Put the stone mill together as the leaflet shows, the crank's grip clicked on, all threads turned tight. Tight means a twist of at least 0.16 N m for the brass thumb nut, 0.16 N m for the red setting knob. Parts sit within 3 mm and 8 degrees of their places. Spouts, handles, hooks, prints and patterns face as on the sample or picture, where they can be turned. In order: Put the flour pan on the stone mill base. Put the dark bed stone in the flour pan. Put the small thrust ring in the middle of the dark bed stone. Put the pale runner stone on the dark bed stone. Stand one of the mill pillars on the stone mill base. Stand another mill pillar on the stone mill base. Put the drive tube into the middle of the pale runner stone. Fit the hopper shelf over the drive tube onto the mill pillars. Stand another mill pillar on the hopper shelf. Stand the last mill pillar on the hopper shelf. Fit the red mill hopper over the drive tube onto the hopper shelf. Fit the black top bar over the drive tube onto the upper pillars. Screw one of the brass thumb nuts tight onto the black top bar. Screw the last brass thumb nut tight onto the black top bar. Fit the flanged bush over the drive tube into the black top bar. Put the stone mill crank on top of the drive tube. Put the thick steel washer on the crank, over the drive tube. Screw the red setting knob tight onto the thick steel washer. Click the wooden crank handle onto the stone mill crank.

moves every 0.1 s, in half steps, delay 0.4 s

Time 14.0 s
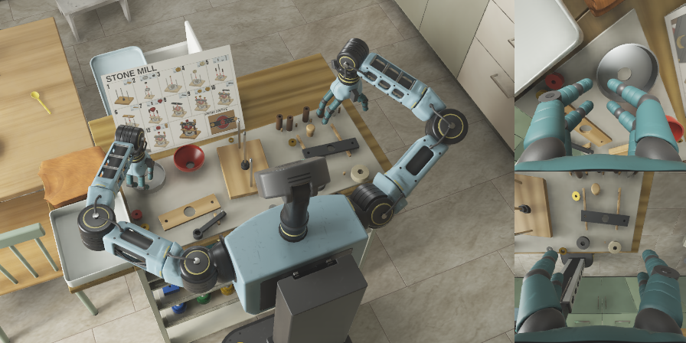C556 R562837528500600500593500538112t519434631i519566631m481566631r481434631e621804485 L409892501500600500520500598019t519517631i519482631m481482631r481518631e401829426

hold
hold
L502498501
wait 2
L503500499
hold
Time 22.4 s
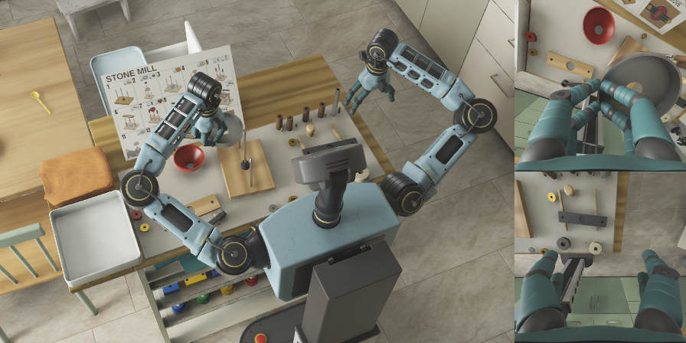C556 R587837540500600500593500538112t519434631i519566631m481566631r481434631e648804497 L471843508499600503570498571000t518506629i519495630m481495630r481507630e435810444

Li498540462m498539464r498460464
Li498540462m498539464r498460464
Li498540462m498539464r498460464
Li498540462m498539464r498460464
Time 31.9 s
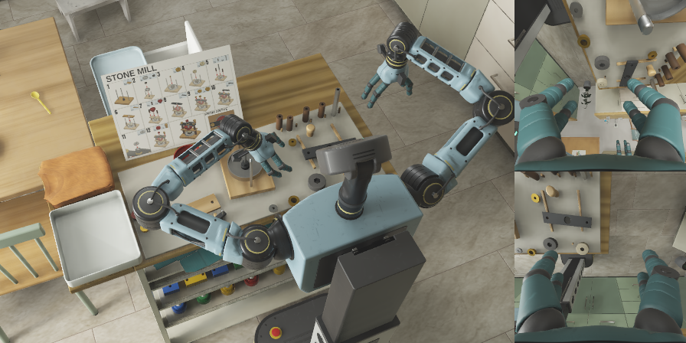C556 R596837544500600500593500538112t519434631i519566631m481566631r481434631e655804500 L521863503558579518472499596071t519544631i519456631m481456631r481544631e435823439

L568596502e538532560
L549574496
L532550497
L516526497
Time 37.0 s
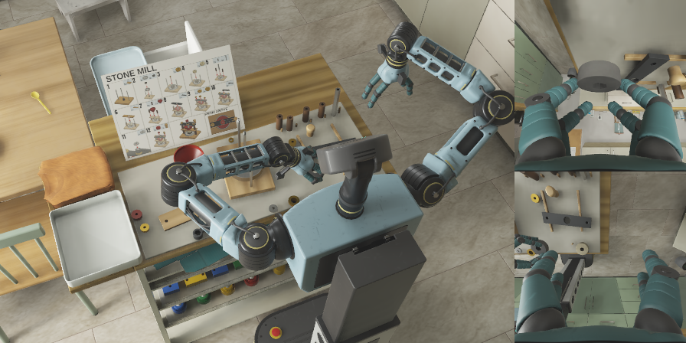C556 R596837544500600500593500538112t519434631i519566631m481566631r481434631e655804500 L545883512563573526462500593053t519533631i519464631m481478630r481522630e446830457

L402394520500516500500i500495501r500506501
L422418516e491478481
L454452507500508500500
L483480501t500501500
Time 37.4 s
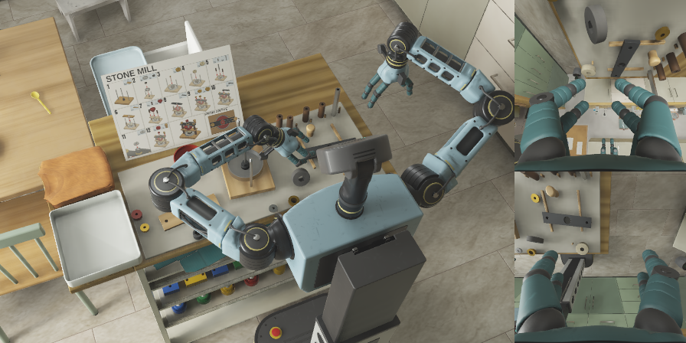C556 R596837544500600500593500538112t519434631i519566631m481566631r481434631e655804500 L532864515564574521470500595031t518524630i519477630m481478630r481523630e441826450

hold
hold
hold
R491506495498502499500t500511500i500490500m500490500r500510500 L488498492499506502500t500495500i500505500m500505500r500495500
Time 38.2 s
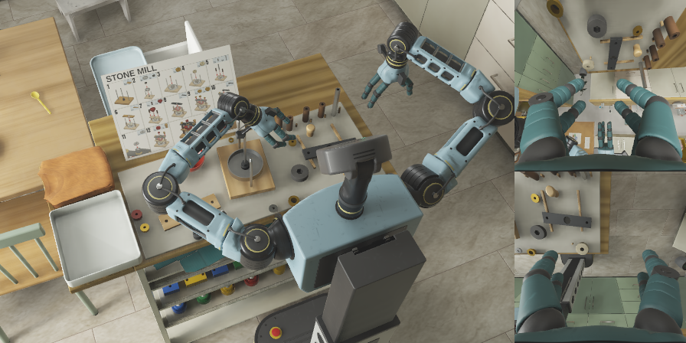C556 R596837544500600500593500538112t519434631i519566631m481566631r481434631e655804500 L520851518566574516476500597043t518530631i519471631m481470631r481530631e439823447

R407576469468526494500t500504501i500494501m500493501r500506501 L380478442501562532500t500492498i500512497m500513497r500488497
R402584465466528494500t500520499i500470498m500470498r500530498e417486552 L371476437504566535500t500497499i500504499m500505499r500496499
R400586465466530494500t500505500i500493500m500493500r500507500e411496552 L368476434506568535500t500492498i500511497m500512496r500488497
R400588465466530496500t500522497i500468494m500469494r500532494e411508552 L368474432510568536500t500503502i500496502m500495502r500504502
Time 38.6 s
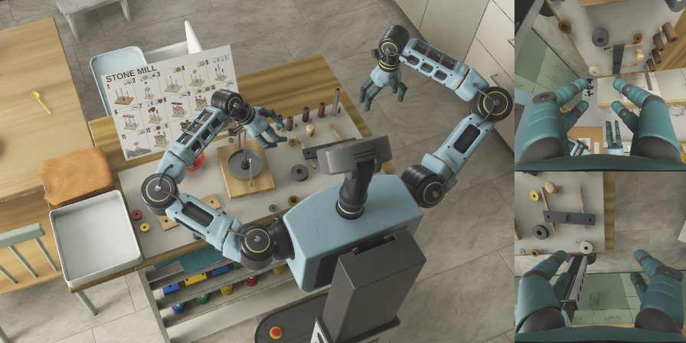C556 R589843541502600491595501531085t519450631i519552631m481552631r481448631e649801505 L510849513561579506492498600031t518523631i519476631m481476631r481524631e438822445

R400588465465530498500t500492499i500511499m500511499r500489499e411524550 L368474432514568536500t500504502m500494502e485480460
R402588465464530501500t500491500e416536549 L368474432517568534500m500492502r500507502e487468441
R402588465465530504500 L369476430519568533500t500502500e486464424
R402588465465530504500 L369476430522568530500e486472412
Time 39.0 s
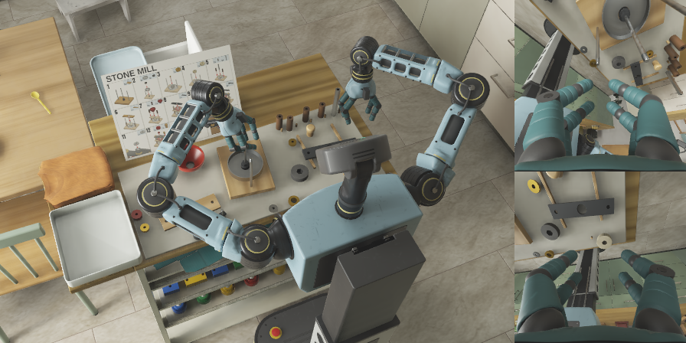C556 R572858536504596471599500515054t519463631i519534632m481533632r481466632e634800514 L488846502543590489530498595016t518517629i519485629m481486629r481515629e436819440

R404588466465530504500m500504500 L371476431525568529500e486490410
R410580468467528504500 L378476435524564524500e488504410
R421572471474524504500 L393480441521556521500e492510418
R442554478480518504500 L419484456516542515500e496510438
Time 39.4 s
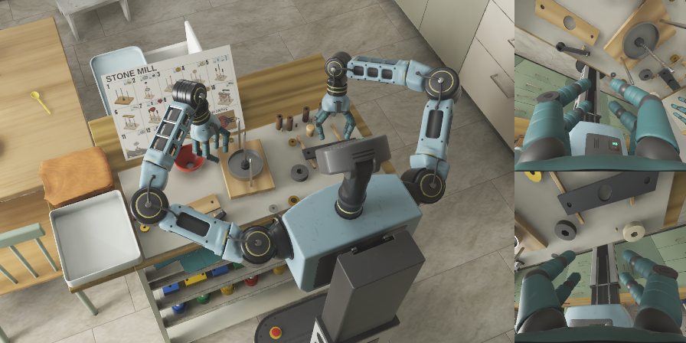C556 R555873529498587451600501498069t519457631i519542631m481542631r481458631e620807522 L464842491520597486565497576026t518522631i519479631m481479631r481521631e434815427

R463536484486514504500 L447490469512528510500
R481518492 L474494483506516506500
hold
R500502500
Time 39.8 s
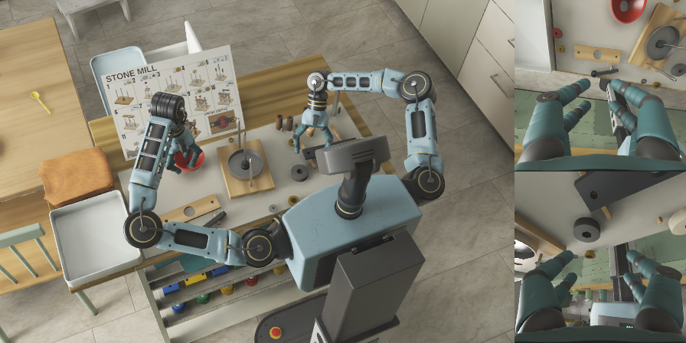C556 R541885524490577437599500484072t519456631i519544631m481544631r481456631e610815525 L445839482505600495586498550026t518522631i519479631m481478631r481521631e432815415

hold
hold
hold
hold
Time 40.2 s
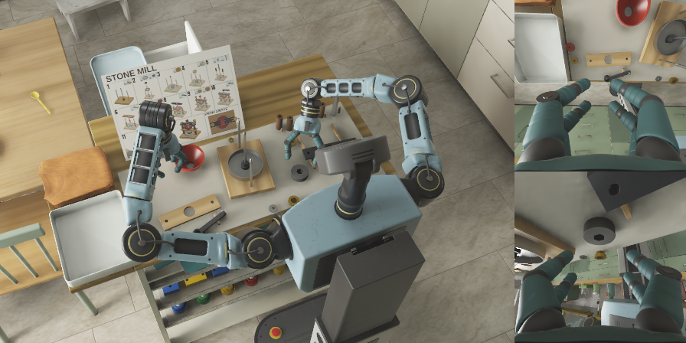C556 R535890522485573433598500478072t519456631i519544631m481544631r481456631e607820526 L438838478500600500592500538026t518522631i519479631m481478631r481521631e432817410

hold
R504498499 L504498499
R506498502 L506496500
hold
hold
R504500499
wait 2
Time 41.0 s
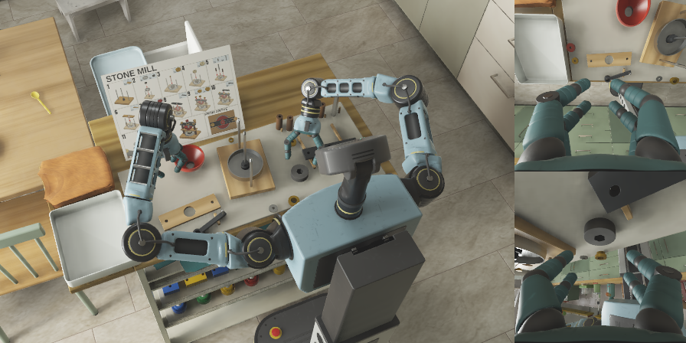C556 R536890523485573434597500478072t519456631i519544631m481544631r481456631e607820526 L438837478500600500592500539026t518522631i519479631m481478631r481521631e432817410

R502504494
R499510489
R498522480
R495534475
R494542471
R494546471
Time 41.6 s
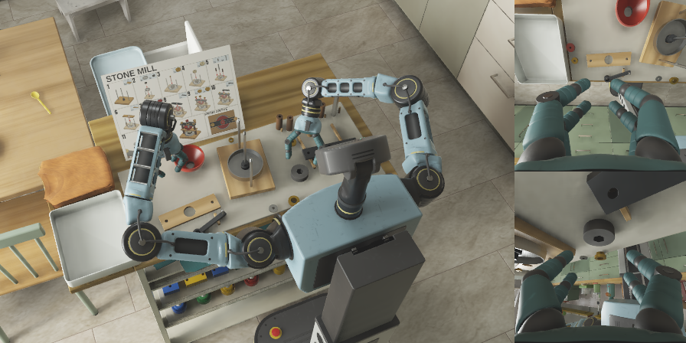C556 R536890523485573434598500478072t519456631i519544631m481544631r481456631e607820526 L438837478500600500592500539026t518522631i519479631m481478631r481521631e432817410

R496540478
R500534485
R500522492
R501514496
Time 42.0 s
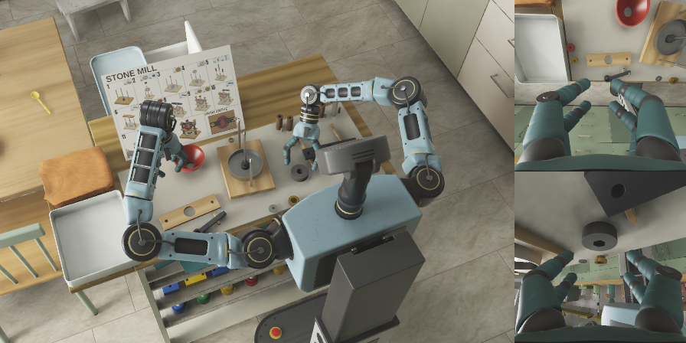C556 R535896519485573433598500478072t519456631i519544631m481544631r481456631e606823527 L438837478500600500592500539026t518522631i519479631m481478631r481521631e432817410

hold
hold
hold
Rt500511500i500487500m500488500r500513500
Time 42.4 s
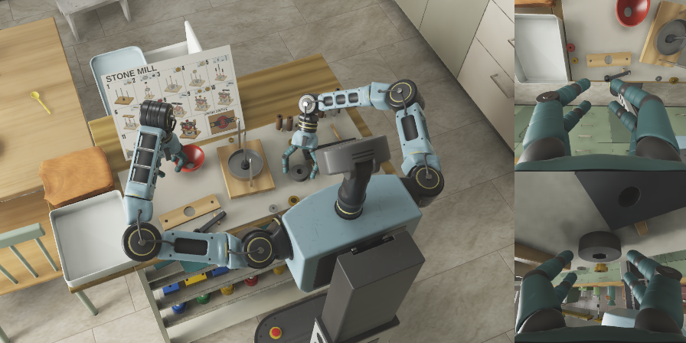C556 R534902516485573433598500478072t519456631i519544631m481544631r481456631e605826527 L438837478500600500592500539026t518522631i519479631m481478631r481521631e432817410

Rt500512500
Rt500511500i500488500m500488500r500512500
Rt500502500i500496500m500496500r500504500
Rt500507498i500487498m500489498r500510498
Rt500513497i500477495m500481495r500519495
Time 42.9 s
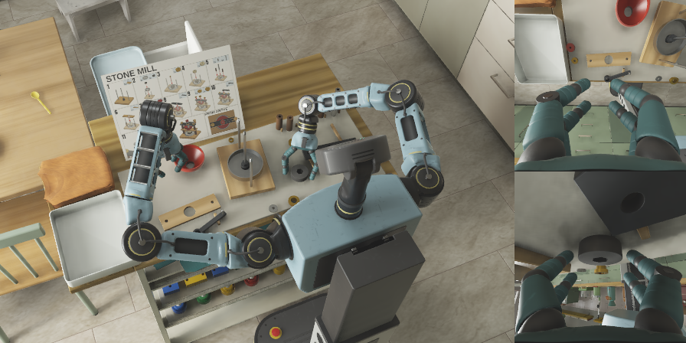C556 R534902516485573434598500478062t519461631i519539631m481540631r481461631e605826527 L438837478500600500592500539026t518522631i519479631m481478631r481521631e432817410

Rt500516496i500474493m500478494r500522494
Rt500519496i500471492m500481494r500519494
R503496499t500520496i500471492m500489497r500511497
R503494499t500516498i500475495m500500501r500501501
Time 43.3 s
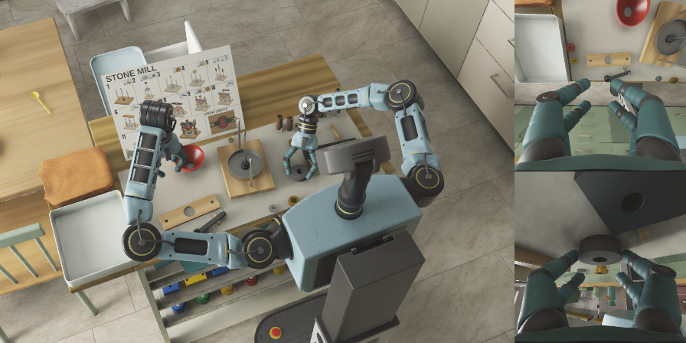C556 R534902516485573434598500478054t519465631i519535631m481531631r481469631e605826527 L438837478500600500592500539026t518522631i519479631m481478631r481521631e432817410

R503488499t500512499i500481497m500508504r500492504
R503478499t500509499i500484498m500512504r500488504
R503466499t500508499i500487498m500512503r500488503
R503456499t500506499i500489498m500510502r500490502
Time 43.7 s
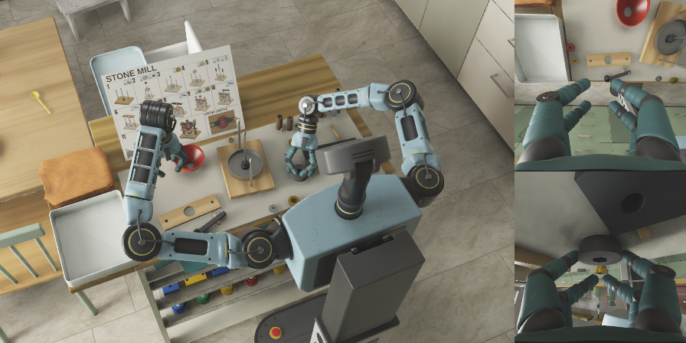C556 R534902516485573434598500478051t519467631i519534631m481508625r481492625e605826527 L438837478500600500592500539026t518522631i519479631m481478631r481521631e432817410

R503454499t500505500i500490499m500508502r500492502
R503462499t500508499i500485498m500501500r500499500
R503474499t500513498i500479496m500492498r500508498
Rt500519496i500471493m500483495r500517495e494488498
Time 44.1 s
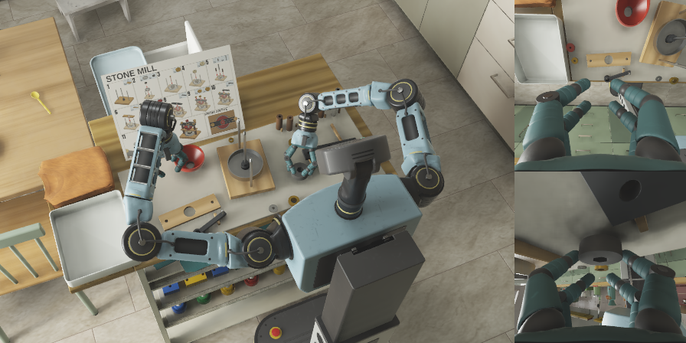C556 R534898516485573434597500478052t519466631i519535631m481520629r481481629e607823527 L438837478500600500592500539026t518522631i519479631m481478631r481521631e432817410

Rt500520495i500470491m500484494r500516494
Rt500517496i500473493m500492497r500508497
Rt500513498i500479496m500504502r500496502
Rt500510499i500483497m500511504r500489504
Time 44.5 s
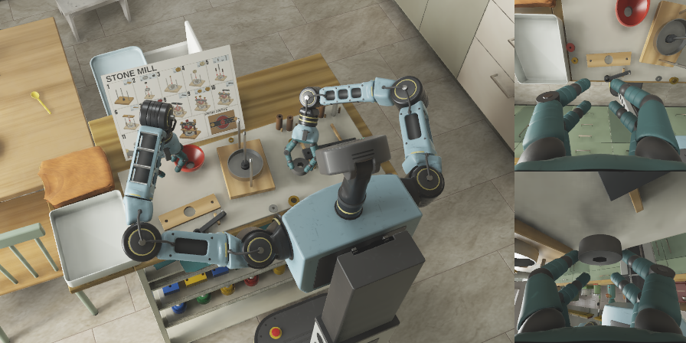C556 R534893516485573434597500478052t519466631i519534631m481522629r481478629e608821527 L438837478500600500592500539026t518522631i519479631m481478631r481521631e432817410

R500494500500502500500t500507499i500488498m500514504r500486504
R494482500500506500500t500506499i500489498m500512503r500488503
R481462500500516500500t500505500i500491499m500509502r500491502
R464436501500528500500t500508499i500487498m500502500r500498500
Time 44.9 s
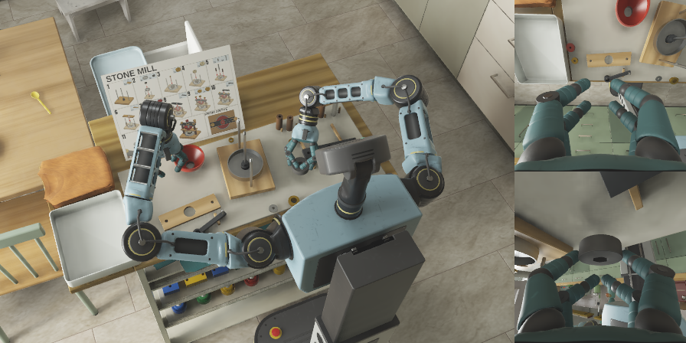C556 R534892516485573434597500478052t519467631i519535631m481511626r481489626e607820526 L438837478500600500592500539026t518522631i519479631m481478631r481521631e432816410

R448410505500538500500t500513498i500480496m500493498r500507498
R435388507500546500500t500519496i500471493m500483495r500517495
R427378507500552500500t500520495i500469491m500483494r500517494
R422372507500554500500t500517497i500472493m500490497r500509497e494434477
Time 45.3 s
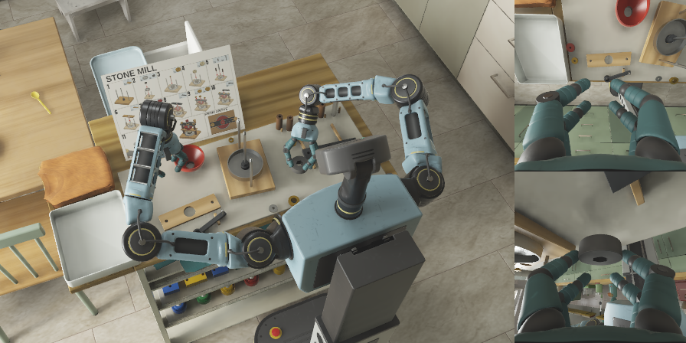C556 R532889517481573434596500472053t519466631i519535631m481524630r481476630e608817526 L438837478500600500592500539026t518522631i519479631m481478631r481521631e432817410

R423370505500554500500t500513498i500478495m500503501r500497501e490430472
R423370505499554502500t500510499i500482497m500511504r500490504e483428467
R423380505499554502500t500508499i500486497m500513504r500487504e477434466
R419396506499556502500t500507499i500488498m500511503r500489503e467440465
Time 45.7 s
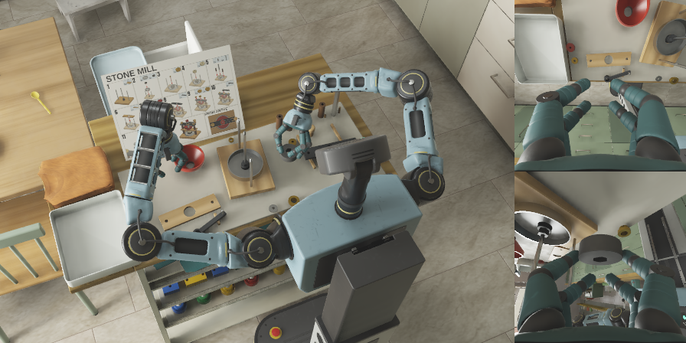C556 R520870518465574442585500447051t519467631i519535631m481510626r481491625e608808523 L438837478500600500592500539026t518522631i519479631m481478631r481521631e432816410

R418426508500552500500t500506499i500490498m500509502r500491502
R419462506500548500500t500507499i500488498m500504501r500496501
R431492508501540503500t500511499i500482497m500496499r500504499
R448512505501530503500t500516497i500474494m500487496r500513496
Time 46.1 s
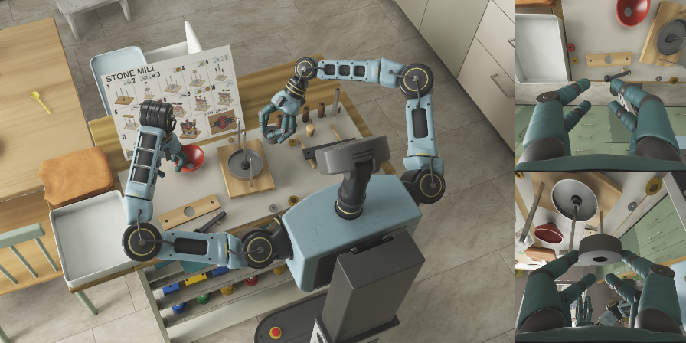C556 R507851520450574454567499426052t519466631i519535631m481517628r481484628e606798519 L438837478500600500592500539026t518522631i519479631m481478631r481521631e432816410

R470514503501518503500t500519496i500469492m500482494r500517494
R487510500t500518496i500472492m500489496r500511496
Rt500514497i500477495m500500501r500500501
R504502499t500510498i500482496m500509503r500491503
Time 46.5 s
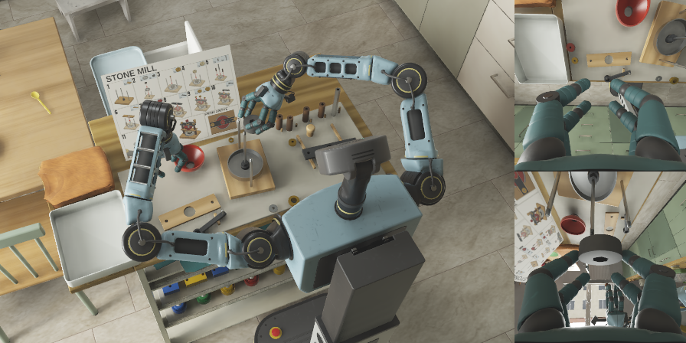C556 R491842522439574472541499409052t519466631i519535631m481522630r481479629e597791513 L438837478500600500592500539026t518522631i519479631m481478631r481521631e432816410

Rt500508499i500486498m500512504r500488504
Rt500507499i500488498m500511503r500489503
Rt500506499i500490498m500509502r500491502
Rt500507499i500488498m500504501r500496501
